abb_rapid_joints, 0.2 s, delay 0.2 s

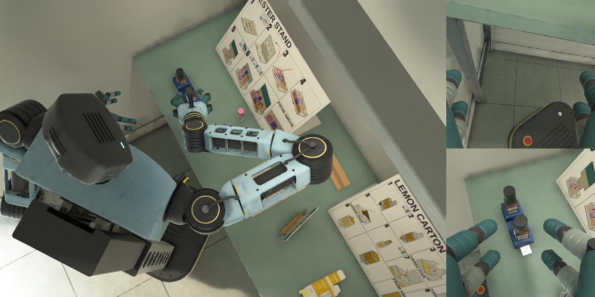R joints 89 43 -118 144 -164 64 -2, 375 -25 981, 60 42 -68, 57 -82 0, 44, tips 19 -30 130, 19 30 131, -19 30 131, -19 -30 131. L joints -46 -1 19 123 -117 60 -155, 290 210 802, 54 -54 -64, -55 -81 21, 112, tips 19 66 131, 19 -66 131, -19 -66 131, -19 66 131. Torso joints 754. Base. Camera 5 -304 2177, 22 10 -97, 43 -90 0
T_ROB_R: MoveAbsJ [89.5,43.0,-118.2,143.8,-163.7,64.0,-1.7], vmax, fine, tool0;
T_ROB_R: g_MoveTo 44.4;
T_ROB_R: Set_thumb [18.6,-30.3,130.5];
T_ROB_R: Set_index [18.6,30.2,131.1];
T_ROB_R: Set_middle [-18.6,30.4,130.7];
T_ROB_R: Set_ring [-18.6,-30.4,130.9];
T_ROB_L: MoveAbsJ [-46.1,-1.1,18.6,122.7,-116.7,60.5,-154.5], vmax, fine, tool0;
T_ROB_L: g_MoveTo 111.7;
T_ROB_L: Set_thumb [18.6,66.1,131.0];
T_ROB_L: Set_index [18.6,-66.1,131.0];
T_ROB_L: Set_middle [-18.6,-66.1,131.0];
T_ROB_L: Set_ring [-18.6,66.1,131.0];
Set_torso [753.6];
Set_base [0.0,0.0,0.0];

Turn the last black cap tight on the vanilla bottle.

Stop;
